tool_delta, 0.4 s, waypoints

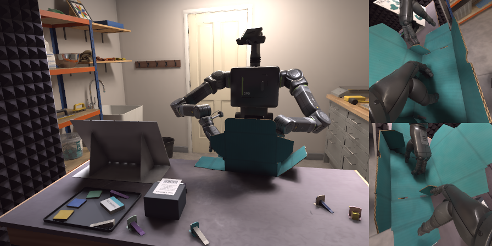R 145 454 1174, 0 100 0, 50 0 -87, 96, tips 15 -12 123, 23 105 125, 7 106 125, -10 41 66, -21 39 59. L 327 497 1119, 0 100 -1, 100 0 8, 49, tips 15 -15 124, 23 -77 125, 6 -81 125, -10 -41 64, -21 -39 58. Base. Camera 1414, -1 24 97, 100 4 0

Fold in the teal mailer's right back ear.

R531545523500500508500t500500500i501502499m500500500r500500500l500500500 L502504514499500500505t500503501i500495501m500500500r500500500l500500499 B500500500
